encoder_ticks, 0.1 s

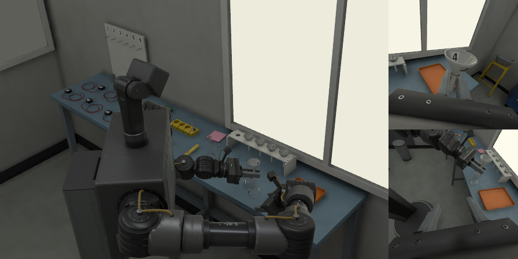R joints 83 4 -102 85 -36 24 -141, 429 154 280, -38 66 -64, 71 66 26, 60. L joints -30 19 17 121 -10 -15 26, 431 418 199, 98 1 -22, 1 -100 0, 13. Torso joints 890. Camera 254 -1167 1444, -3 84 -54, 100 -1 -7
2997,2093,893,3019,1634,2324,446,60,1706,2270,2237,3424,1936,1883,2344,13,890

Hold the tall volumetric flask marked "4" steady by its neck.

2908,2115,915,2997,1696,2312,453,60,1706,2272,2210,3438,1916,1887,2335,8,890
